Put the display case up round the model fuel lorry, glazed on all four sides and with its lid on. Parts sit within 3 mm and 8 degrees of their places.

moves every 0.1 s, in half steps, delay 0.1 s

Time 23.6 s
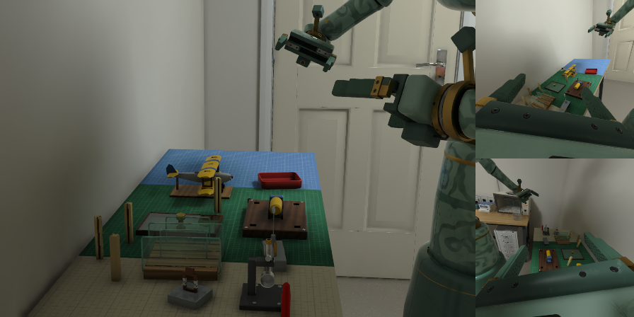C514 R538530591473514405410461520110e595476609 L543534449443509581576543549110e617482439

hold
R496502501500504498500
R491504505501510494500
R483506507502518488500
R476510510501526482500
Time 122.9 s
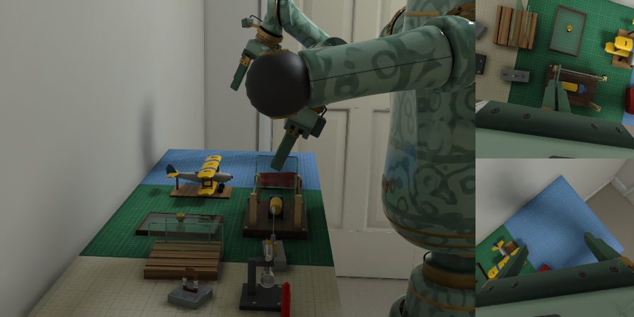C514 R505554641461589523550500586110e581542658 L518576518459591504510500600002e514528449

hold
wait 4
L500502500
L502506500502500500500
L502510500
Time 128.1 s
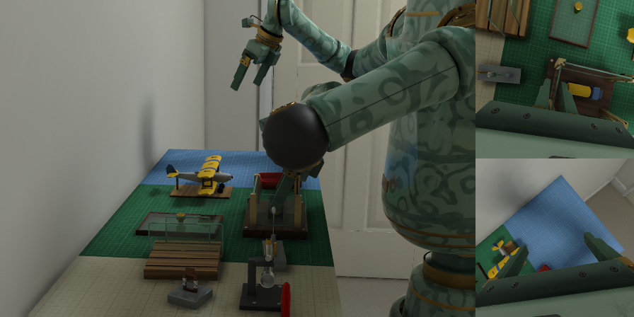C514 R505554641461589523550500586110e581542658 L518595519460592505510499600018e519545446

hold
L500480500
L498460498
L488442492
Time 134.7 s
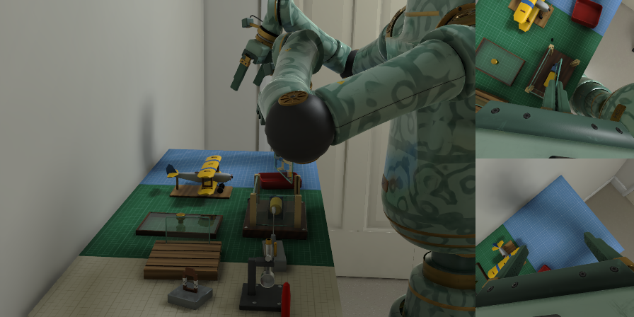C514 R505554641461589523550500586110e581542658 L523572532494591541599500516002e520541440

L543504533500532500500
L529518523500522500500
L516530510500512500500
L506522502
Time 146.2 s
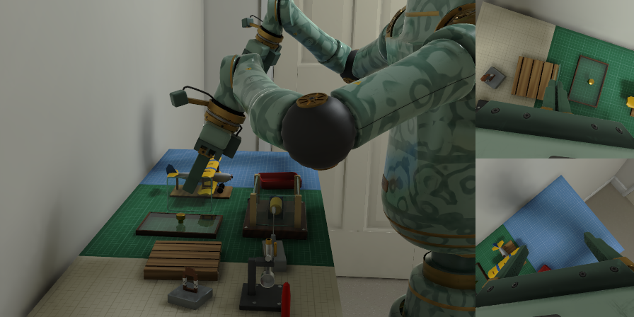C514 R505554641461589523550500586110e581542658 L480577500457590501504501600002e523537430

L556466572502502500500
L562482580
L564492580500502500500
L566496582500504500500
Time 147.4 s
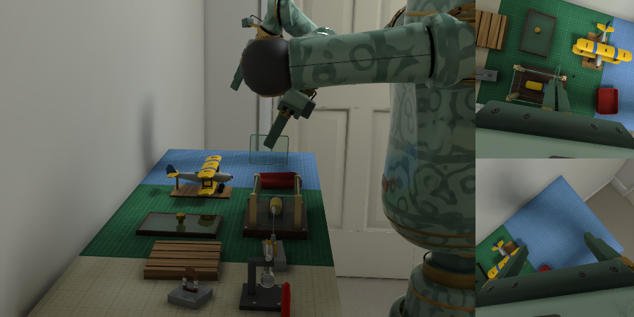C514 R505554641461589523551500586110e581542658 L519572549457590503508501600002e513524482

L517526521
L506522504
hold
hold
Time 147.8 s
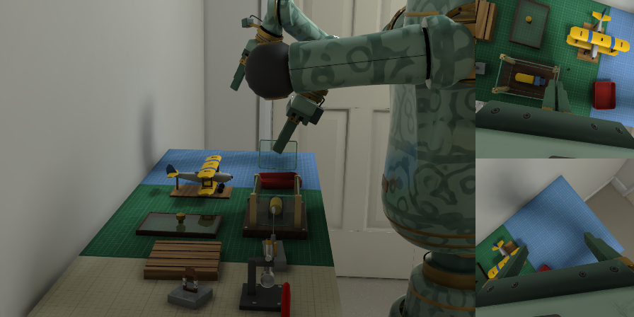C514 R505554641461589523550500586110e581542658 L522576552457590504509499600002e514527484

hold
hold
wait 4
L500502500
L500506500
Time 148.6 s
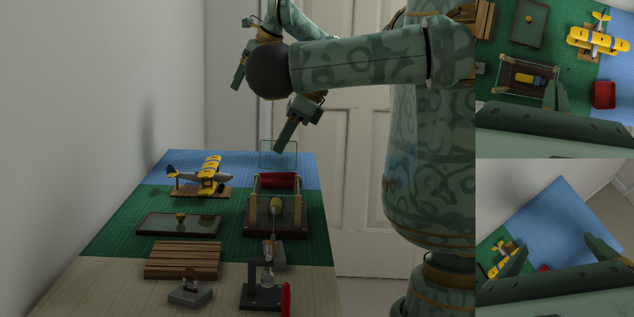C514 R505554641461589523550500586110e581542658 L521576552457590504509499600002e514527484

L502508502
L502510502
L500512500
L500512500500502498500
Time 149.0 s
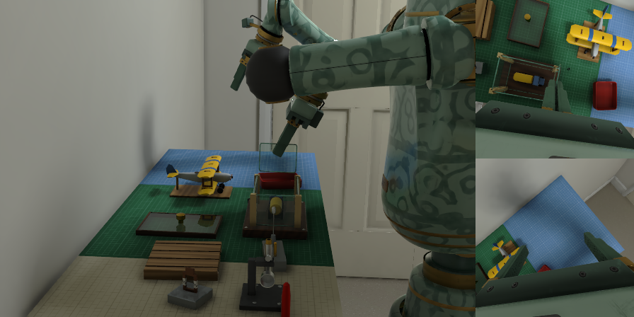C514 R505554641461589523550500586110e581542658 L521579552457590504509499600002e514529485

L500510500
L502510498500500500500
L502510498
L502510500
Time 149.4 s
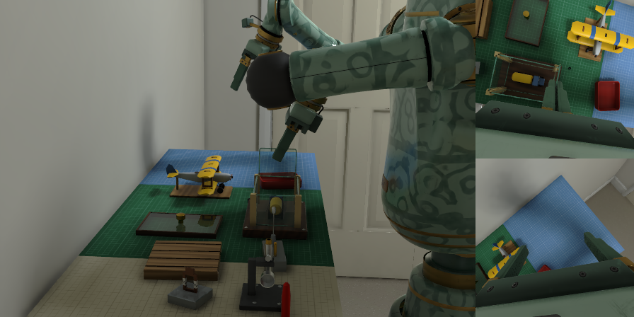C514 R505554641461589523550500586110e581542658 L522581552457590505510499600002e514531484

L500510500
L500510500
L500510500
L502510500e504516500
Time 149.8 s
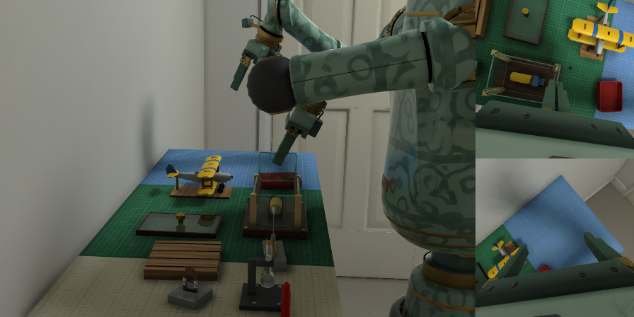C514 R505554641461589523550500586110e581542658 L521583552457590505510499600002e515533484

L502510498
L500512498
L500510500
L502510500
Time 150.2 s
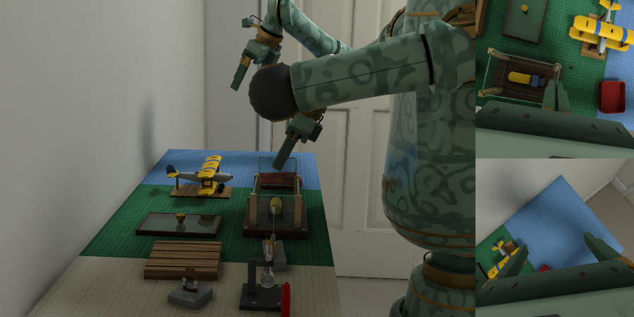C514 R505554641461589523550500586110e581542658 L521586552457590505509499600002e515535484

L502510500
L500512498
L500510498
L502510500
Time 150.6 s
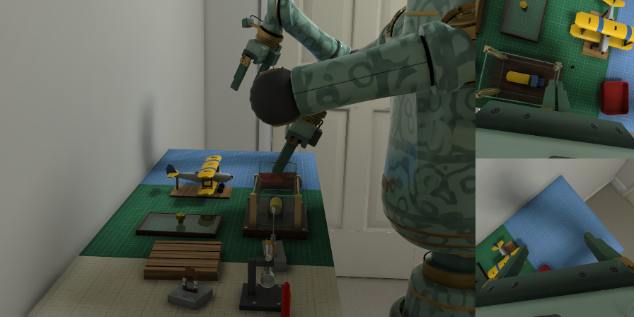C514 R505554641461589523550500586110e581542658 L521588552457590505509499600002e516537483

L502510500
L500510500
L500510500
L500510498
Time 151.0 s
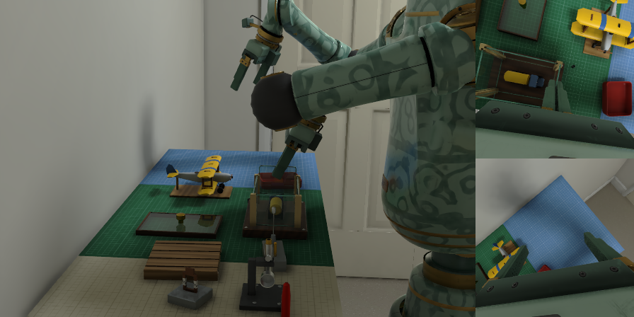C514 R505554641461589523550500586110e581542658 L521591552457590505509499600002e516539483

L500510498
L502512500
L502512500
L500510500
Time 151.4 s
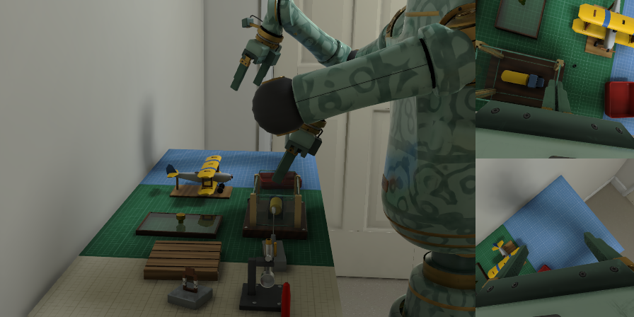C514 R505554641461589523550500586110e581542658 L522593552457590505509499600002e517541483

L500510498
L500510498
L502508498
hold
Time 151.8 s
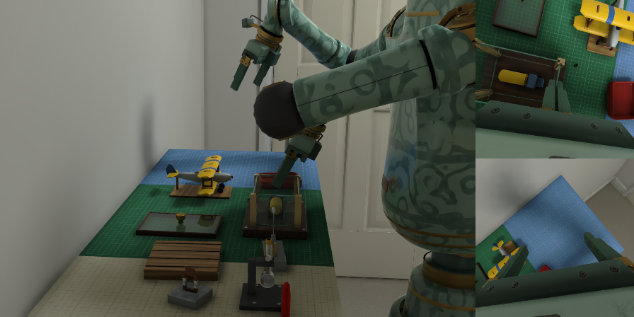C514 R505554641461589523550500586110e581542658 L521595552457590505509499600002e517543483

hold
L500500500
hold
hold
hold
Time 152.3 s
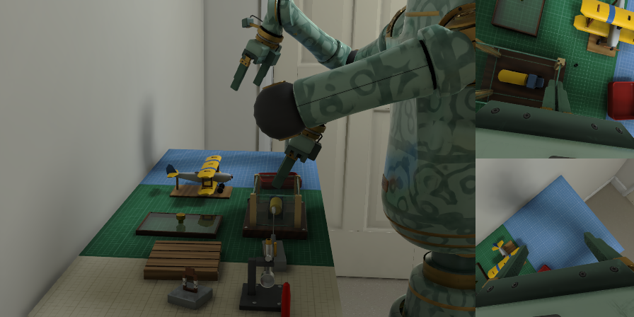C514 R505554641461589523550500586110e581542658 L521595552458590505509499600002e518543483

L500498500500500500516
hold
hold
L502500498
hold
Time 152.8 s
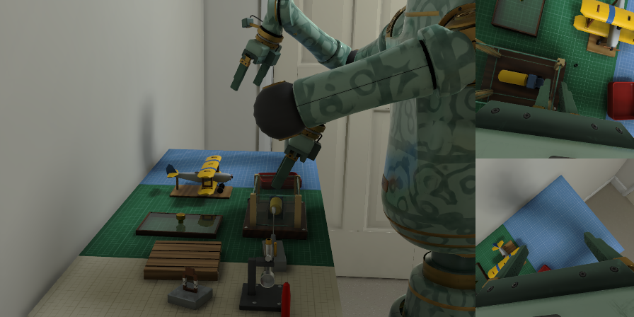C514 R505554641461589523550500586110e581542658 L521595552458591505509499600018e518543483

hold
L500478500
L498454498500500502520
L480436491500498502500
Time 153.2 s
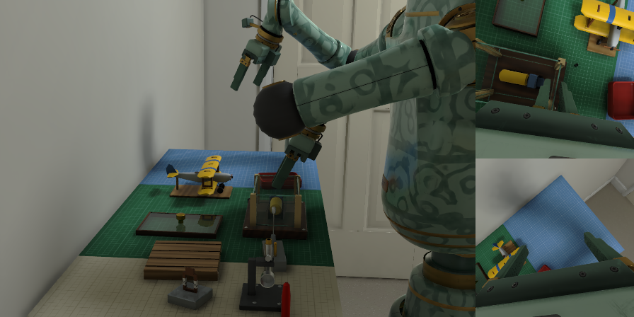C514 R505554641461589523550500586110e581542658 L521592552458590505509499600018e516539483

L459434481498496500500
L431452466498494498500
L411476457500492500500e492502440
L403492453500490500500e498518440
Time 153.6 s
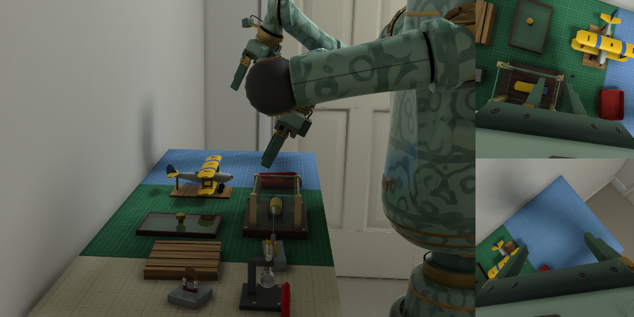C514 R505554641461589523550500586110e581542658 L511581547457590503506500600038e513533475

L401498451500490500500
L401500451500492500500
L403500451498492502500
L405502453498492502500
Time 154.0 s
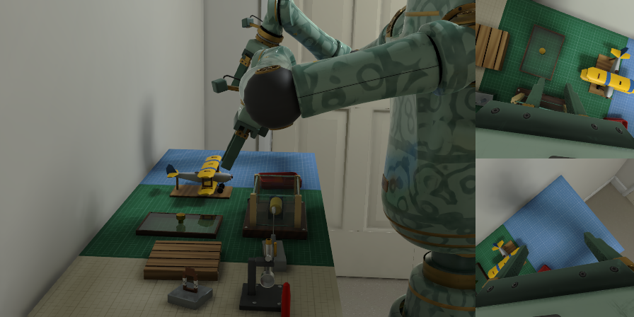C514 R505554641461589523550500586110e581542658 L489581537458591500500500600038e513536464

L411508457500492500500
L433526466500494500500
L461546479500496502500
L484552492
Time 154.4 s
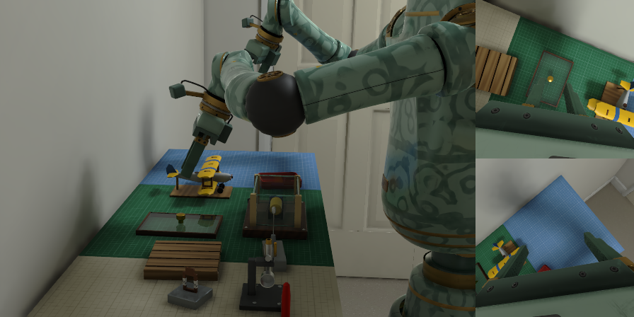C514 R505554641461589523550500586110e581542658 L473585529458591497495501600038e515539461

L496546498
L502526502
hold
hold
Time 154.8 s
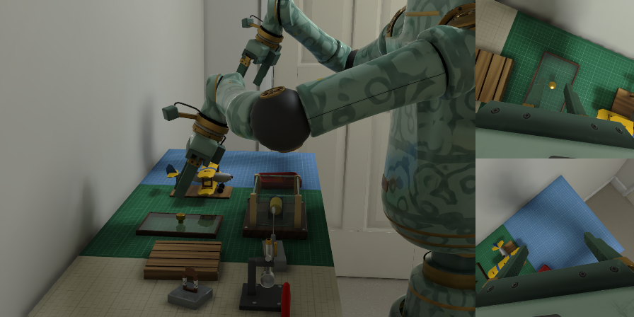C514 R505554641461589523550500586110e581542658 L471593528457590497494501600038e516542461

L502500500
hold
hold
hold
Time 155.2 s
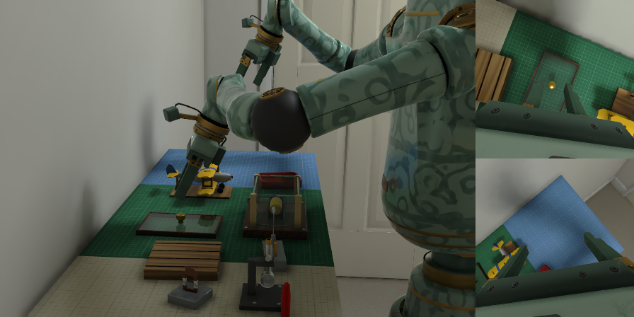C514 R505554641461589523550500586110e581542658 L471593529457590497494500600038e516542461

L502516498
L504536496
L504544496
L502542498
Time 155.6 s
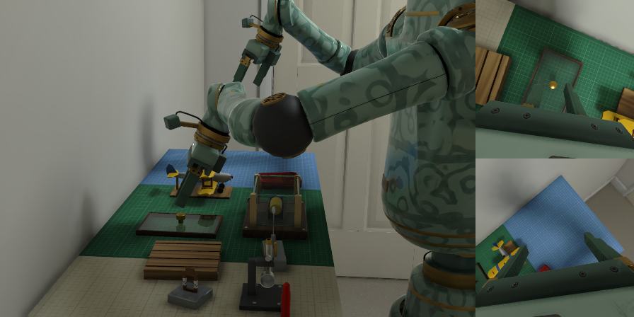C514 R505554641461589523550500586110e581542658 L472598528457590497494501600038e517544461

L502536500
L502530500
L500518500
hold
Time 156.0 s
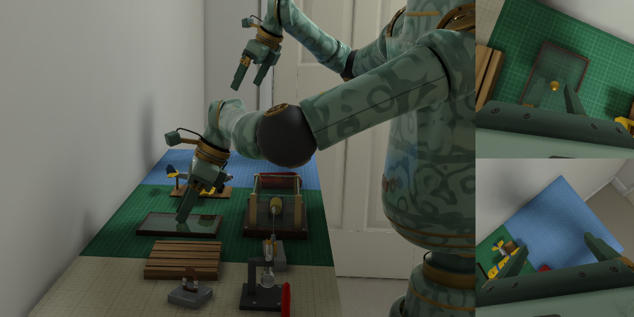C514 R505554641461589523550500586110e581542658 L472605528457590497494501600038e518548461

hold
L502498500502498500462
hold
L502498500500500500500
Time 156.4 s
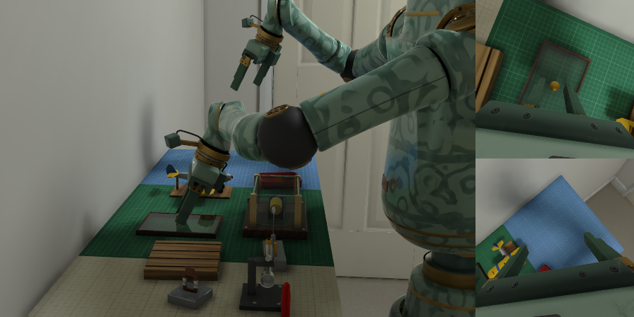C514 R505554641461589523550500586110e581542658 L472605528457590497493500600017e518549461

hold
hold
hold
L500476500
L500448500
